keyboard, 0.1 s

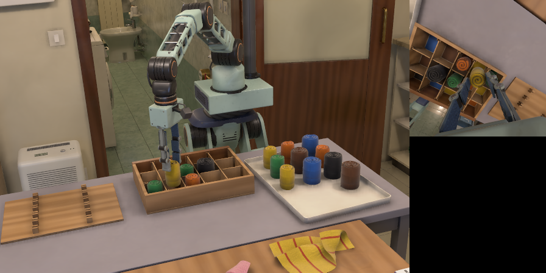R -133 660 1403, 1 100 0, -47 1 -88, 45. Base. Camera 801, -2 39 92, 100 5 0

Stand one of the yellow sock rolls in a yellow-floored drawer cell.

> f13 x5
